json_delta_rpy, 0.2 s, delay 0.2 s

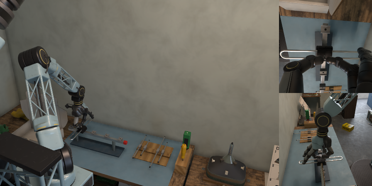R 627 308 938, 7 1 -100, 99 11 7, 5, tips 0 -17 158, 30 105 171, 0 11 160, -30 105 171. Camera -643 -759 2048, 79 39 -47, 45 -89 2

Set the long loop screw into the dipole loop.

{"arm": {"position": {"x": 0.3, "y": -0.5, "z": -3.2}, "grip": 0.00}}
